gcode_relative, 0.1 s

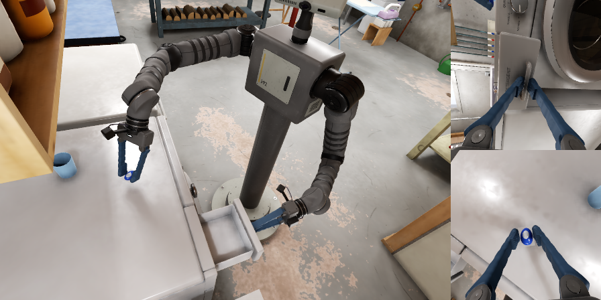R 738 -23 1022, 41 18 -89, 39 -92 0, 31. L 483 321 876, 92 -33 -21, -20 7 -98, 9. Camera 859 481 1660, -50 -46 -73, -75 66 10

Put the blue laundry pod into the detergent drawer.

T1 G91 G1 X-7.7 Y22.4 Z0.9 A0.1 B0.0 C1.4 S28.5
T2 G91 G1 X0.0 Y-0.1 Z0.0 A0.0 B0.0 C0.0 S0.0
